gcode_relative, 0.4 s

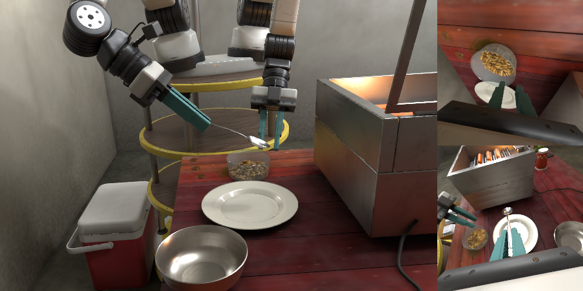R 640 -237 197, 24 68 -69, 94 -35 -1, 10. L 537 -41 80, 44 -35 -82, 50 86 -10, 25. Camera 1266 -424 392, -88 31 -35, 35 94 -6

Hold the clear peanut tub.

T1 G91 G1 X0.0 Y0.0 Z0.0 A0.0 B0.0 C0.0 S0.0
T2 G91 G1 X1.0 Y-0.4 Z-25.2 A0.0 B0.0 C0.0 S22.3
